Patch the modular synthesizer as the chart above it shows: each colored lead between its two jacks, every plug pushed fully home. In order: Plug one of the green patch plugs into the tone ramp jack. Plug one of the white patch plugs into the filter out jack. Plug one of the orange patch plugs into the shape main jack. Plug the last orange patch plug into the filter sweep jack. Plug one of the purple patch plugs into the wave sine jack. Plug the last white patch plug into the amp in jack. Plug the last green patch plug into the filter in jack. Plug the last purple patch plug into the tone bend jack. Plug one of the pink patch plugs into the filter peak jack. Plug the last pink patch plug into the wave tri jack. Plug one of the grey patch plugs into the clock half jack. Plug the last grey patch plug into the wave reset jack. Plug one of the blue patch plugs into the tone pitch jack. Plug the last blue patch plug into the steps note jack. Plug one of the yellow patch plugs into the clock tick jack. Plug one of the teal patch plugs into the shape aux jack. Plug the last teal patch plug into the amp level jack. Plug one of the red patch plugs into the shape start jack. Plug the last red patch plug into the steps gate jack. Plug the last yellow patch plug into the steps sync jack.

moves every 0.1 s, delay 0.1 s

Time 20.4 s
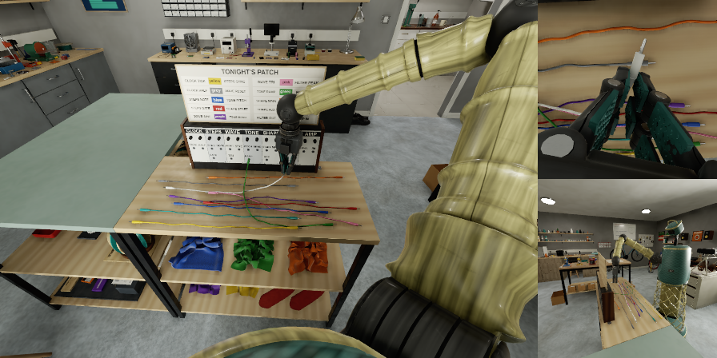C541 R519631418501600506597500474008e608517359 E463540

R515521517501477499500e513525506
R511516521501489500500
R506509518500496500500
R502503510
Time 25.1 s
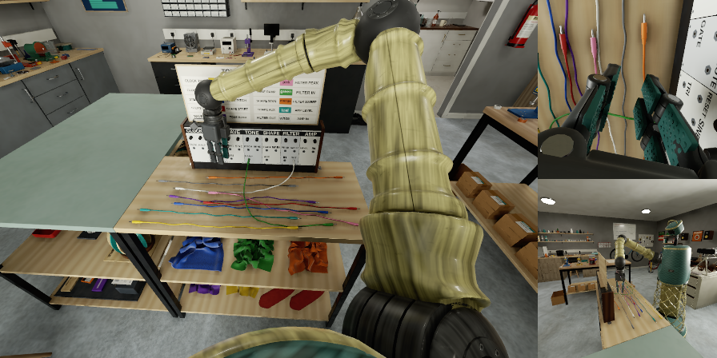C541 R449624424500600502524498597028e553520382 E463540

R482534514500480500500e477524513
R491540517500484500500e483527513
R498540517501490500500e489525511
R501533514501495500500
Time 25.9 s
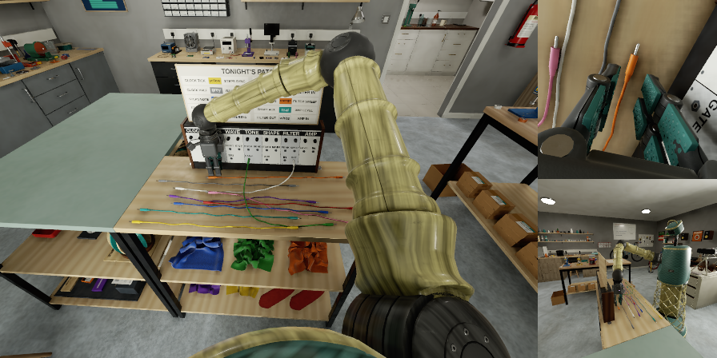C541 R443644432500600502499498600028e543533388 E463540

hold
hold
R501500500
hold
hold
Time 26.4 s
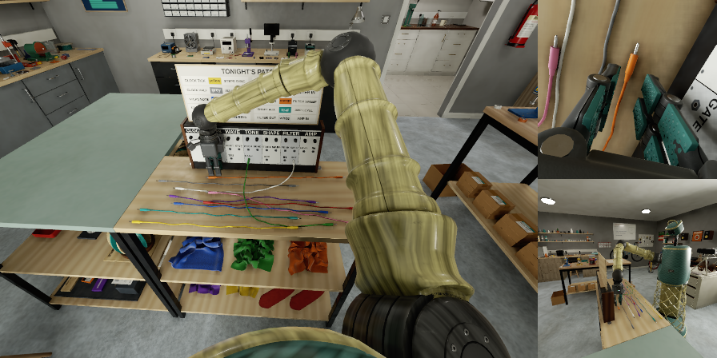C541 R444645432500600502499498600028e543533388 E463540

hold
R499508500500500500494
R499516500
R499519500
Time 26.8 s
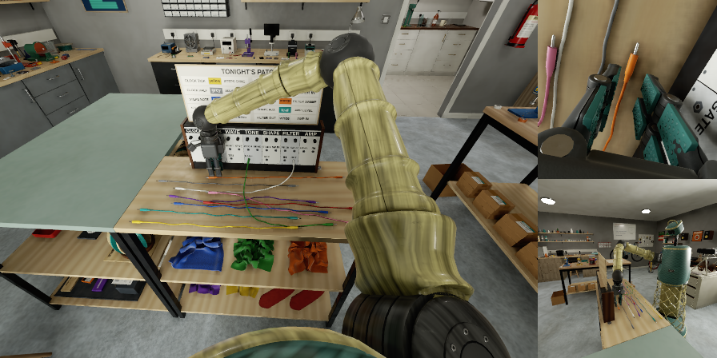C541 R444648432500600502499498600022e542535389 E463540

R499515500
R500510500
R500506500e501506502
hold
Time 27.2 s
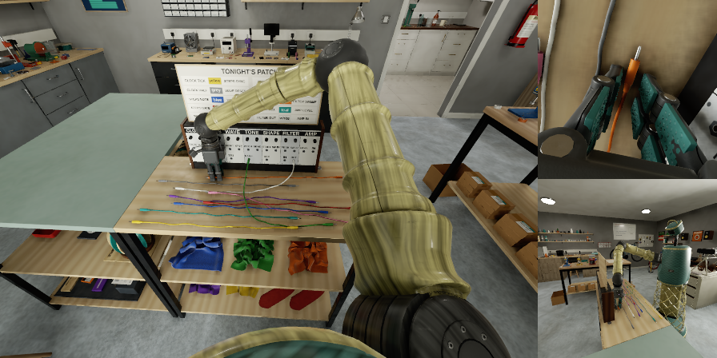C541 R443653433500600502499498600022e541537389 E463540

hold
R500503500500500500478
hold
hold
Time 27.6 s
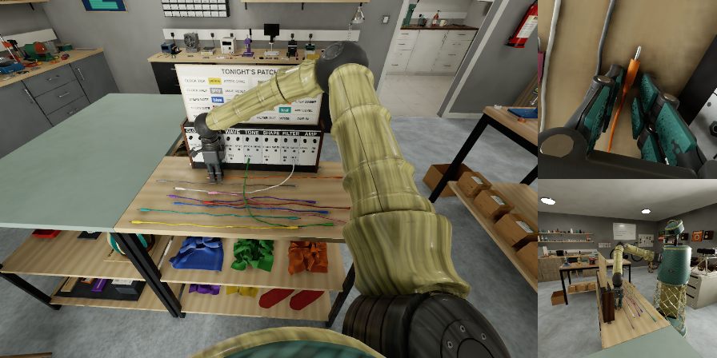C541 R443653432500600501499499600009e541538390 E463540

hold
R500499500
R503486499501502500500
R507470497500504500500
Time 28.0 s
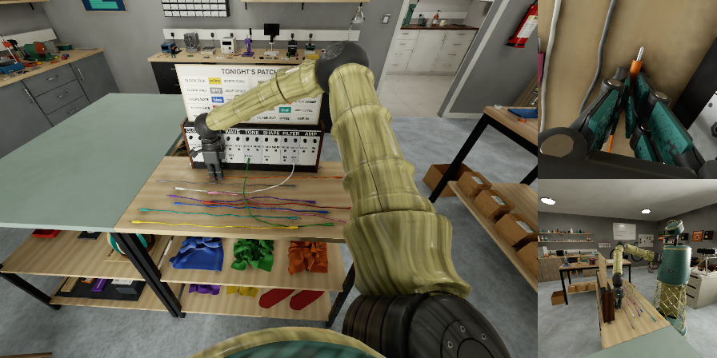C541 R444651432500600502500498600008e542536388 E463540

R513461493500511500500e520479492
R519463490500519500500
R526470488499527500500
R532476485499532500500
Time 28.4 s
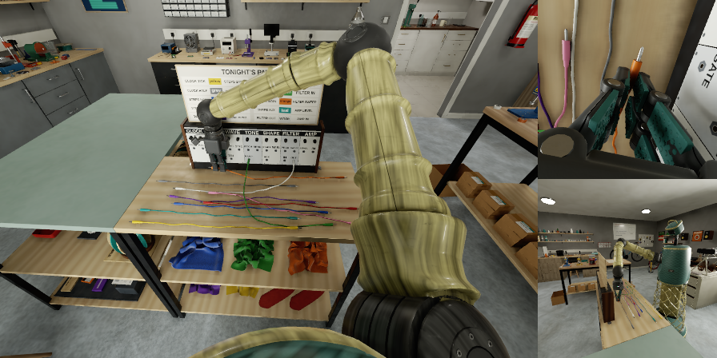C541 R452636429500600502526498597008e552526384 E463540

R537481483499535500500e534479485
R540485482499536500500e537483485
R542487485499536500500e537485484
R543488489499536500500e536485483
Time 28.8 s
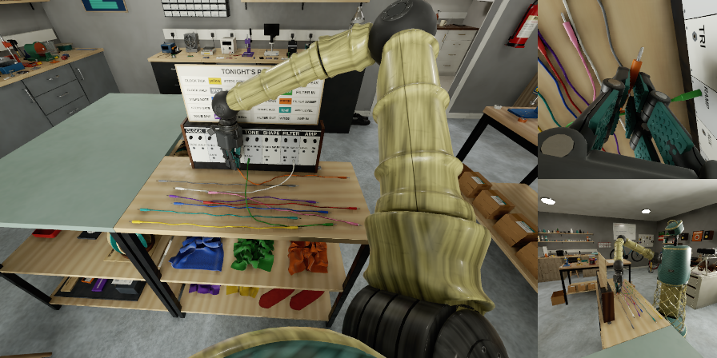C541 R469629422500600502571499571008e568518378 E463540

R543488494499536500500e535487483
R544488498499536500500e534489483
R545488503499535500500e533491482
R545489507499534499500e531494483
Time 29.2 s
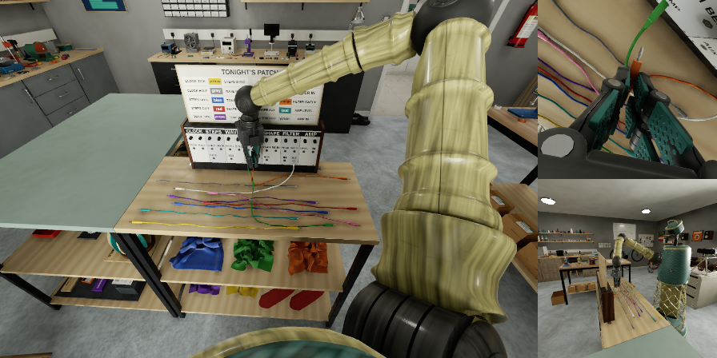C541 R488624422499600501597501525008e584513370 E463540

R543493511499527499500
R538498514500518499500
R527507516500509499500
R516512515500503499500e505510504
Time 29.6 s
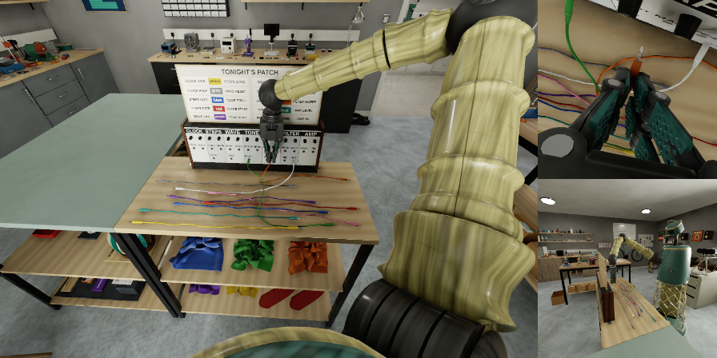C541 R503623427500600500600500496008e593514366 E463540

R506510511
R502505504
R500500500
hold
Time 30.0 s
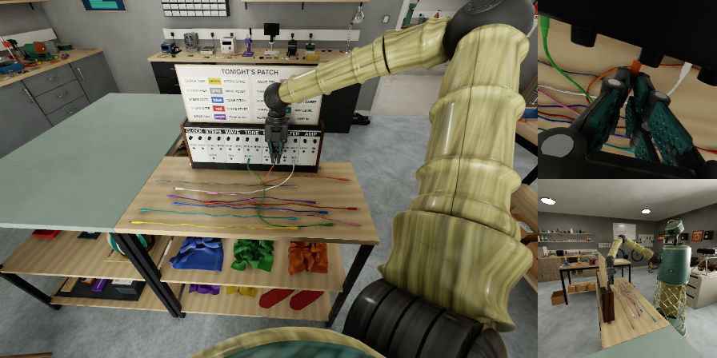C541 R505626430500600500600500496008e594516367 E463540

hold
hold
R499500502
R498500504
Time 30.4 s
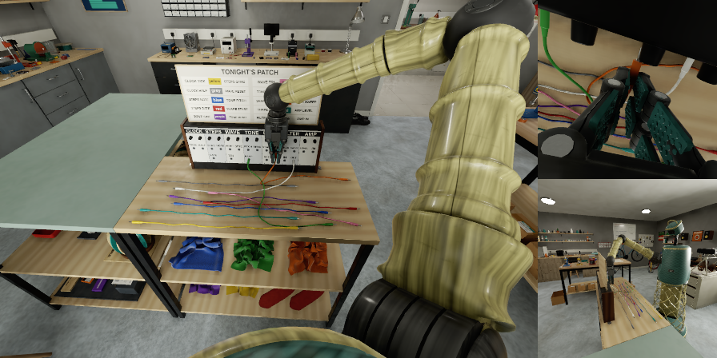C541 R505627430500600500600500496008e593516367 E463540

R498500506
R500500506
R501500506
R500500506
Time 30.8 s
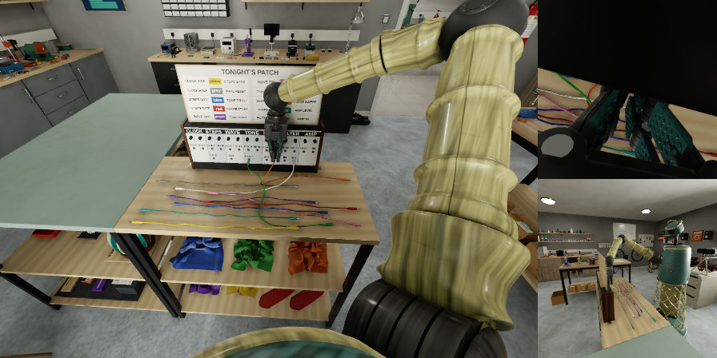C541 R505627433500600500600500496008e592516368 E463540

hold
hold
R500500501
hold
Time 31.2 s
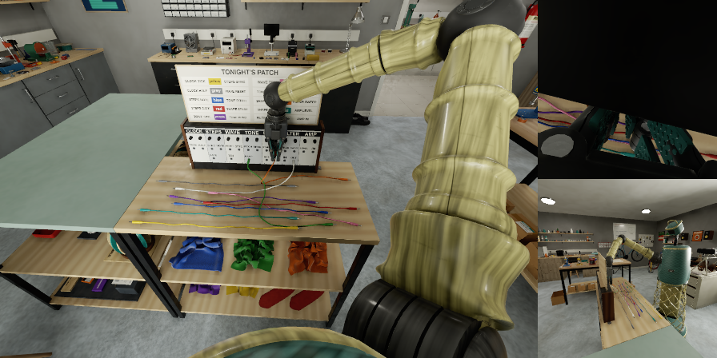C541 R505627434500600500600500496008e592516369 E463540

hold
R500500504
R500500507
R500500508
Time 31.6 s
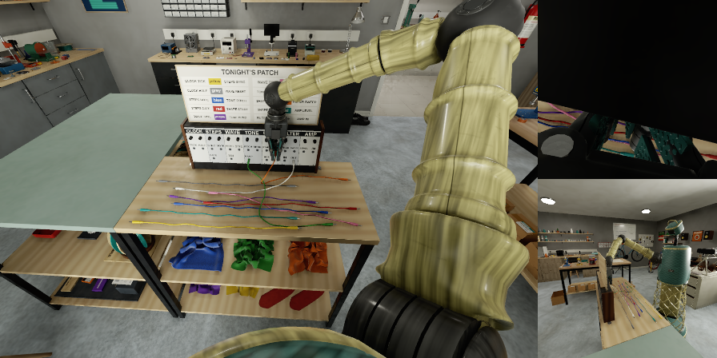C541 R505627435500600499600500496008e591517369 E463540

R500501508
hold
hold
R500501506
hold
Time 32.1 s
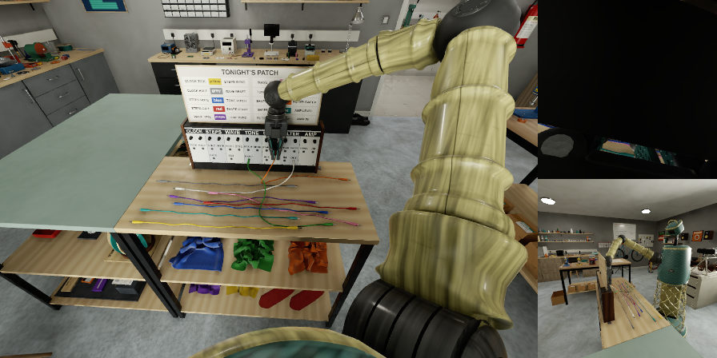C541 R505627436500600499600500496008e591517370 E463540

R500501507
hold
hold
R500501504502500500520
R500498500
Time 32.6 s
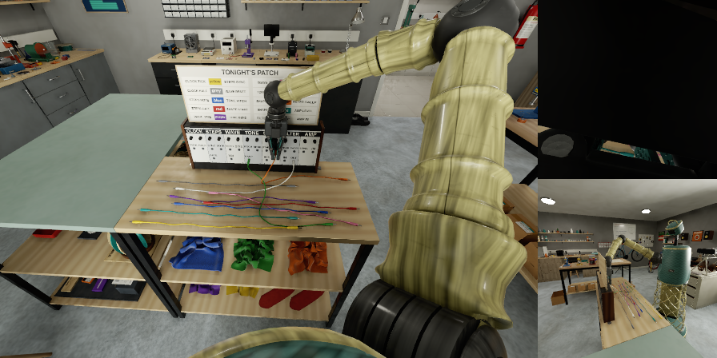C541 R505626437500600499600500495009e590517370 E463540

R502487493e510497493
R506474488
R516472486500503501500
R528480486500508500500
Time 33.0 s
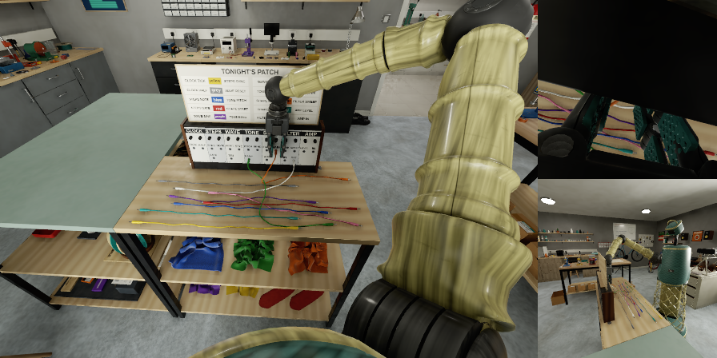C541 R507620434500600500600500495028e597515365 E463540

R540490489500517500500e535500477
R547497490499525500500e537503476
R550502489499531500500e534501475
R548504490499533499500e524492475
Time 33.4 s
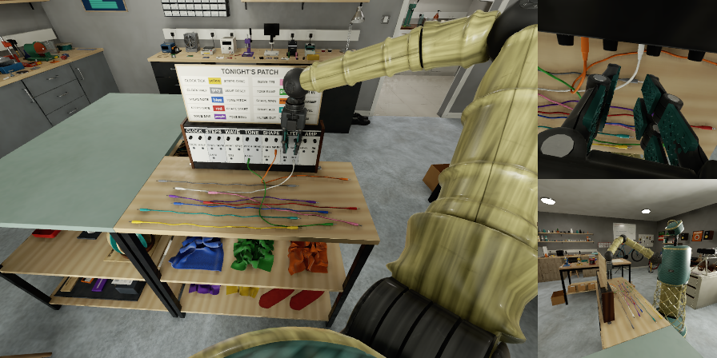C541 R525616429499600500594501467028e613515354 E463540

R536503492499527499500e497468477
R524501495500518499500e474453482
R517499496500514499500e470456486
R516500495500513499500e476469489
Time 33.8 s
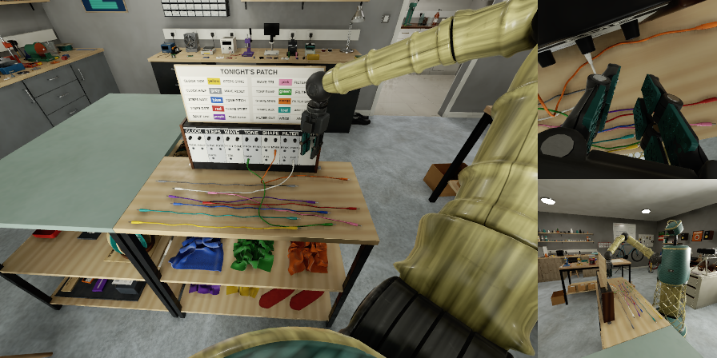C541 R539618426499600500577501436028e606500344 E463540

R517500495500512499500e481477491
R522501496500515499500e480477490
R535504496500524500500e475472487
R545507494500531500500e471471487
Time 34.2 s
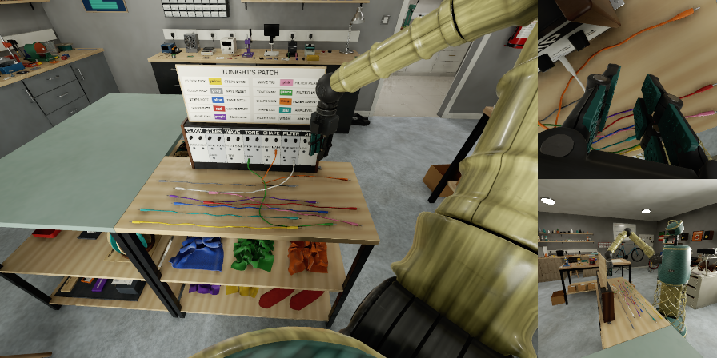C541 R549618425500600500561500421028e599488341 E463540

R545509494500532500500e463474493
R538514497500530500500e456481504
R530521502500528499500e456492516
R523529507499526499500e468505524
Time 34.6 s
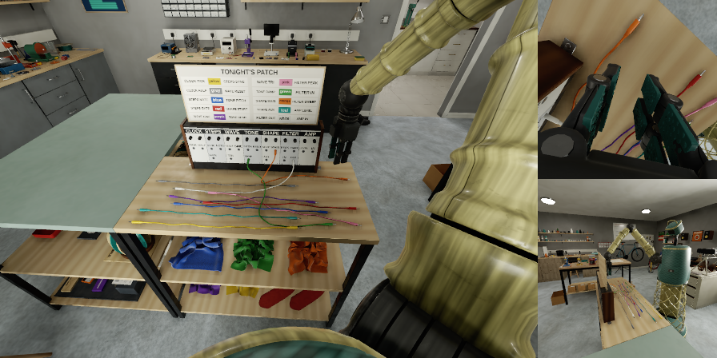C541 R567623424499600500519500402028e582481342 E463540

R515537512500523500500e480517531
R509541514500518500500e487523532
R503536514500511499500e492524529
R499528510500505499500
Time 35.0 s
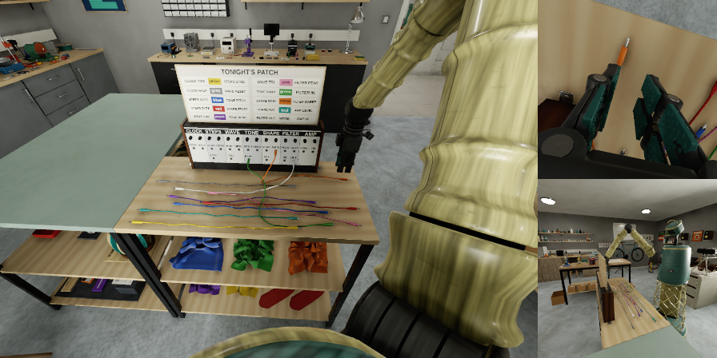C541 R573639429500600499488499401028e576490354 E463540

R499514505
R500504501501500500500
hold
R499499499
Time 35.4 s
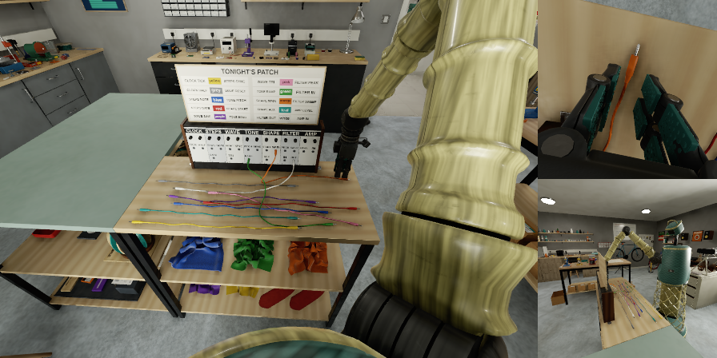C541 R573645431500600500485500401028e575492357 E463540

hold
hold
hold
hold
R499499499
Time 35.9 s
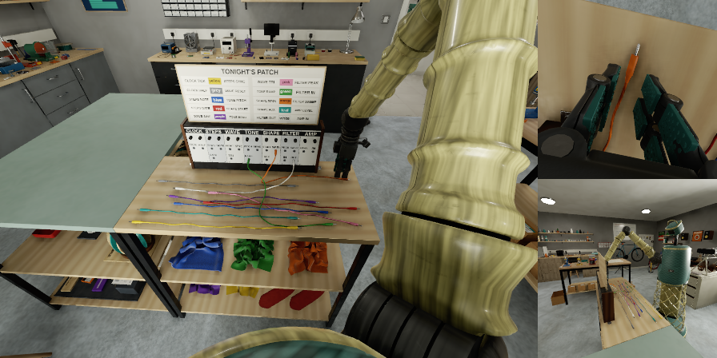C541 R573645431500600500485500401028e575492357 E463540

R499498499
hold
hold
hold
R501508501500500500494
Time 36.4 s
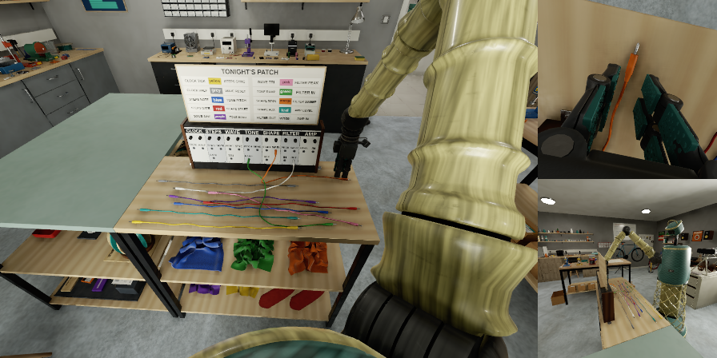C541 R573644431500600500485500401028e575492357 E463540

R502516502
R502519501
R500515500
R500510499
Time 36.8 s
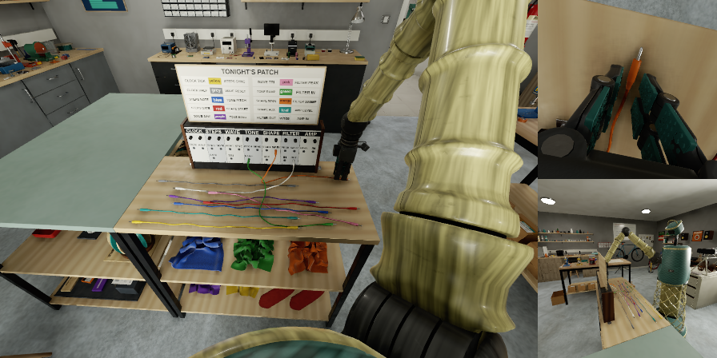C541 R573651432500600499485500401022e575497361 E463540

R499505499
hold
hold
R500504499500501500490
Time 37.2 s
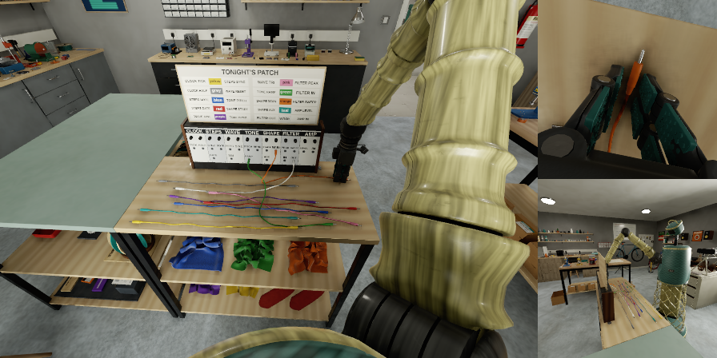C541 R573652432500600500485500401022e575497362 E463540

R500504499500501500490
R500504499500500500483
hold
hold
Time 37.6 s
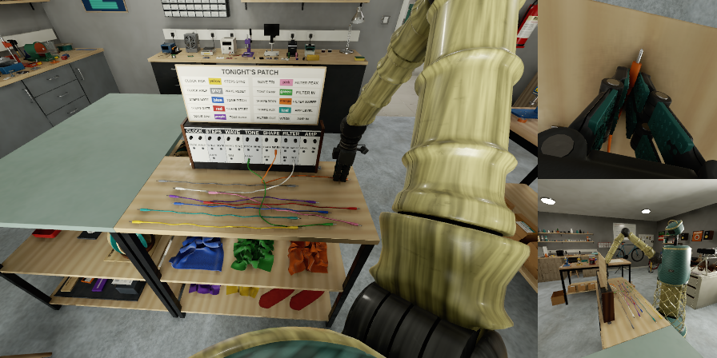C541 R573652432500600500485500401008e575497362 E463540

hold
R500500500
R499484500500497500500e505491490
R497464500500493500500e508480479
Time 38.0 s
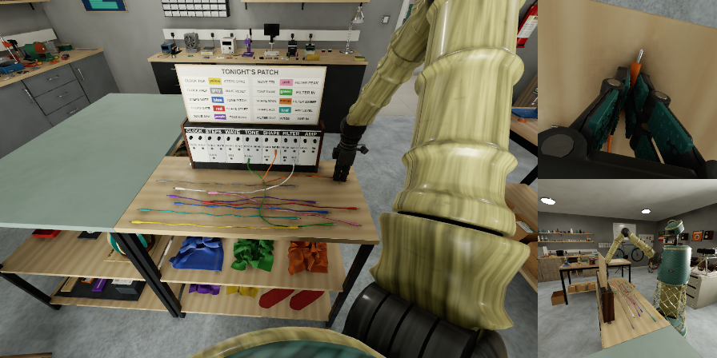C541 R573650432500600500487500401008e576496359 E463540

R496450499500482500500
R495449498500472500500
R491455498500468500500
R487463498500469500500e513487480
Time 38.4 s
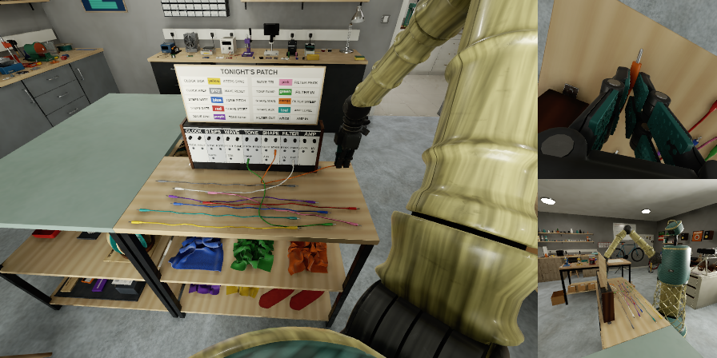C541 R571630432500600501522501403008e583486348 E463540

R482472497500470500500e500488486
R475480496499471500500e490489491
R466488493499470500500e487492496
R461494492500467500500e494497499
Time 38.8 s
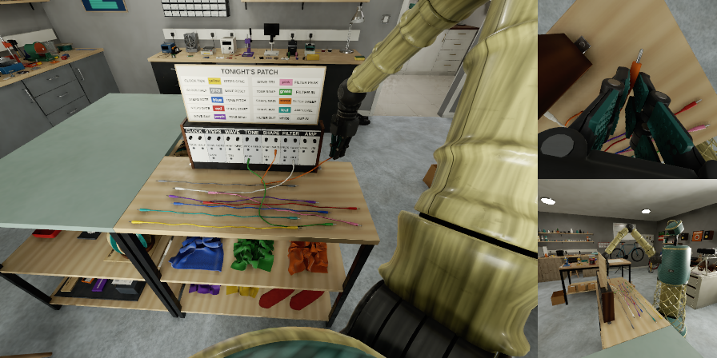C541 R561621430500600500562500422008e580482343 E463540

R458501491501465500500e502502503
R458505491500464500500e505506506
R457507491500464501500e505509508
R455507492500466501500e503510510
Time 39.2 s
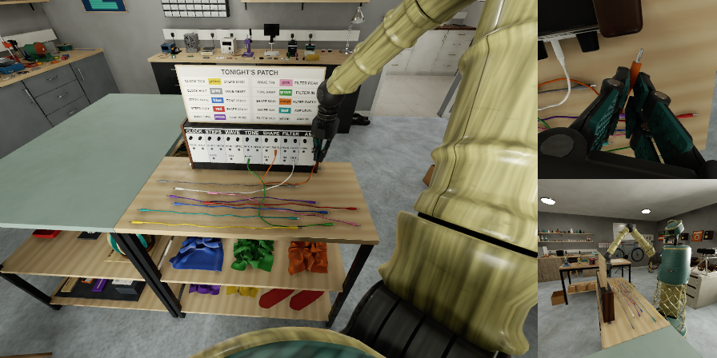C541 R543623426500600500594500465008e580483345 E463540

R455506495500472500500e495509513
R458506499500480500500e489509515
R470506508500490501500e489510515
R483505515500497501500e492510514
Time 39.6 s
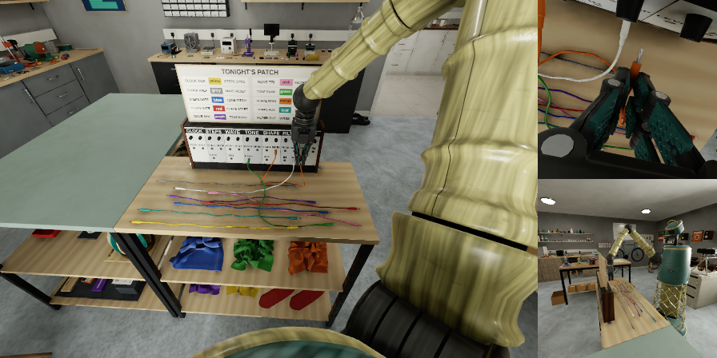C541 R526625426501600500600499495008e576487352 E463540

R493503512e497507509
R498501505
hold
R500498499
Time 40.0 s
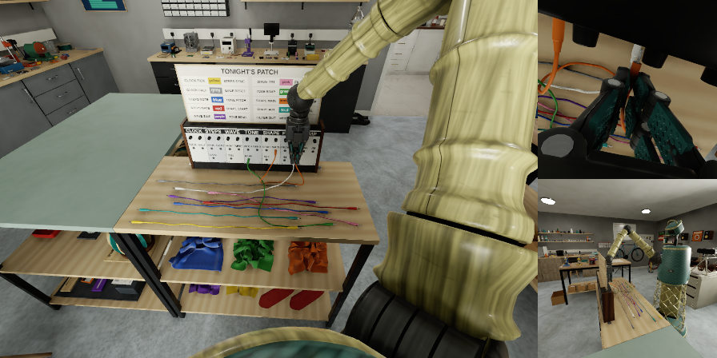C541 R524626429500600500600500495008e575489354 E463540

hold
hold
hold
hold
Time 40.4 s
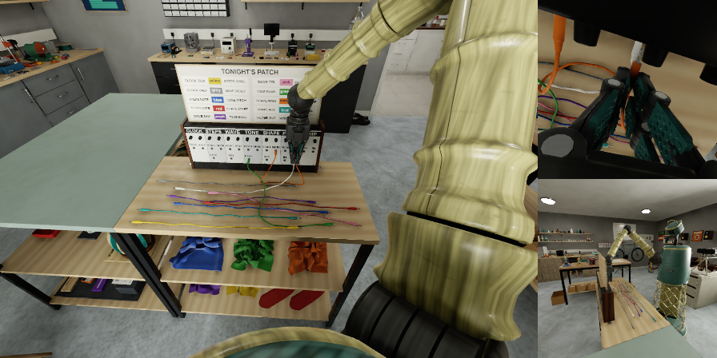C541 R524626429500600500600500495008e575489354 E463540

R500499502
R500499506
R500500507
R500500506
